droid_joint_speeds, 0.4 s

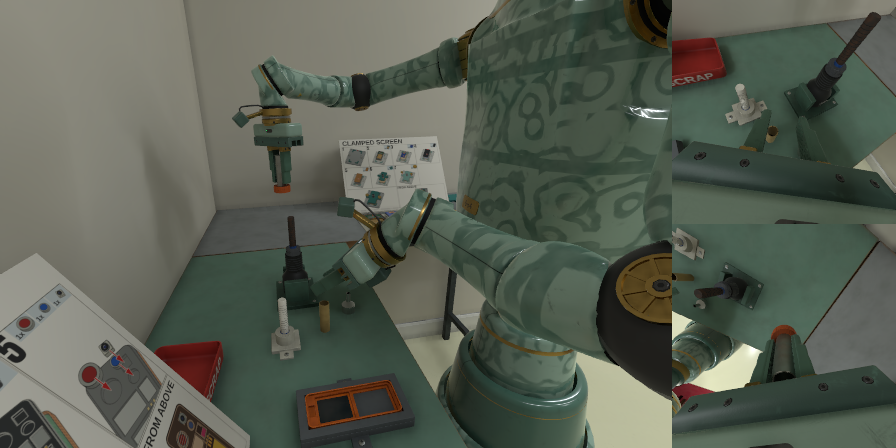R joints 78 37 -75 90 117 -117 -142, 506 -203 231, -1 0 -100, 78 -62 0, 22. L joints 36 35 -81 117 12 -71 -95, 409 43 93, 68 -35 -64, -46 -89 0, 36. Torso joints 408. Base. Camera 400 539 374, -2 -94 -33, -100 3 -2

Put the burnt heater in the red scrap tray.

[0.00, 0.00, 0.00, 0.00, 0.00, 0.00, 0.01, 0.86, 0.22, -0.49, 0.19, 0.01, 0.55, -0.64, -0.03, 0.67, 0.000, 0.000, 0.000, 0.000]
